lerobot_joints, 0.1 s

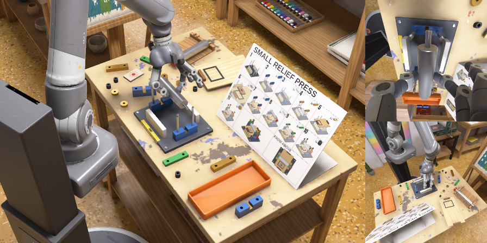R joints -25 18 -24 121 -25 57 14, 474 -47 156, -10 -25 -96, 93 -37 0, 29, tips 0 -28 176, 30 95 176, 0 25 177, -30 94 176. Torso joints 778. Base. Camera -557 -835 1305, 57 41 -71, 58 -81 0
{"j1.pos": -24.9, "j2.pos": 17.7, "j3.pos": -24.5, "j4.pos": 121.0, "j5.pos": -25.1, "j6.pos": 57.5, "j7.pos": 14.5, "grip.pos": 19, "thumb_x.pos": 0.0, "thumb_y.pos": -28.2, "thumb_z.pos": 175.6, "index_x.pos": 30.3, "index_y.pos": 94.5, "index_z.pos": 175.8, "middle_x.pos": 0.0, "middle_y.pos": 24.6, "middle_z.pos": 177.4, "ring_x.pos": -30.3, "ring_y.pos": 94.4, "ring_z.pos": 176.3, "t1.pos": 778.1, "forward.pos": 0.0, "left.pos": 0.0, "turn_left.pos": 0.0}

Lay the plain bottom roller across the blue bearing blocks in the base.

{"j1.pos": -25.0, "j2.pos": 23.8, "j3.pos": -25.1, "j4.pos": 123.4, "j5.pos": -19.7, "j6.pos": 48.2, "j7.pos": 16.7, "grip.pos": 9, "thumb_x.pos": 0.0, "thumb_y.pos": -9.9, "thumb_z.pos": 169.0, "index_x.pos": 30.3, "index_y.pos": 94.6, "index_z.pos": 175.7, "middle_x.pos": 0.0, "middle_y.pos": -3.6, "middle_z.pos": 166.6, "ring_x.pos": -30.3, "ring_y.pos": 94.0, "ring_z.pos": 176.4, "t1.pos": 779.2, "forward.pos": 0.0, "left.pos": 0.0, "turn_left.pos": 0.0}
